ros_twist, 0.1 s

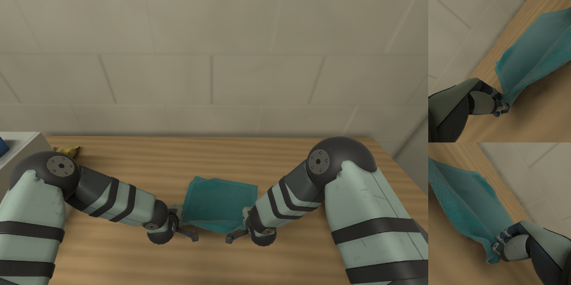R 495 -114 47, 5 -1 -100, 100 0 5, 0, tips 16 40 102, 18 52 106, 3 48 105, -11 43 102. L 502 123 50, 7 -1 -100, -100 1 -7, 0, tips 14 -38 105, 19 -46 107, 3 -41 105, -10 -38 102. Base. Head 0 40. Camera 141 0 731, 76 0 -65, 0 -100 0

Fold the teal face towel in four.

right_twist: {linear: {x: -0.080, y: -0.001, z: -0.043}, angular: {x: -0.01, y: 0.10, z: 0.01}}
right_gripper: {position: 0.000}
right_thumb: {thumb_x: 0.000, thumb_y: 0.000, thumb_z: 0.000}
right_index: {index_x: 0.000, index_y: 0.000, index_z: 0.000}
right_middle: {middle_x: 0.000, middle_y: 0.000, middle_z: 0.000}
right_ring: {ring_x: 0.000, ring_y: 0.000, ring_z: 0.000}
left_twist: {linear: {x: -0.077, y: 0.001, z: -0.043}, angular: {x: -0.01, y: 0.09, z: 0.01}}
left_gripper: {position: 0.000}
left_thumb: {thumb_x: 0.000, thumb_y: 0.000, thumb_z: 0.000}
left_index: {index_x: 0.000, index_y: 0.000, index_z: 0.000}
left_middle: {middle_x: 0.000, middle_y: 0.000, middle_z: 0.000}
left_ring: {ring_x: 0.000, ring_y: 0.000, ring_z: 0.000}
cmd_vel: {linear: {x: 0.000, y: 0.000}, angular: {z: 0.00}}
head: {pan: 0.00, tilt: 0.00}
